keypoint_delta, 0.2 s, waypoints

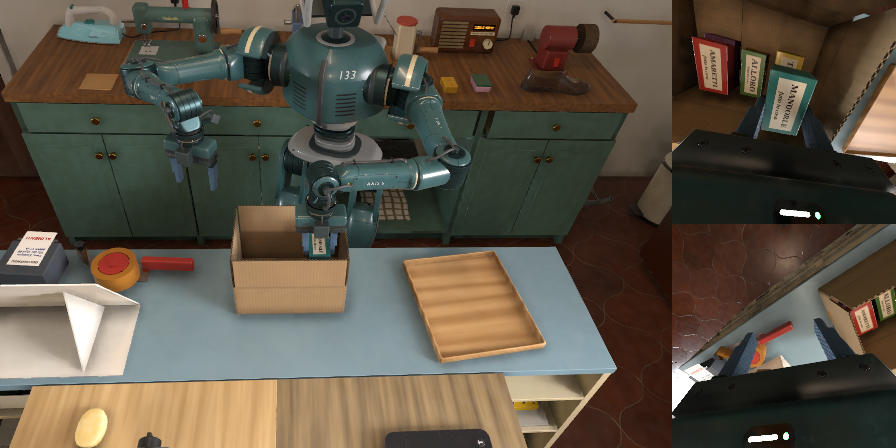R -290 816 976, 0 100 0, 96 0 -28, 80. L 12 886 833, 0 100 0, 100 0 8, 49. Base. Camera 1056, 4 69 72, 100 -6 0

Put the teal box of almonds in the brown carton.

R500500500 L500578499487500498515500502 B500500500
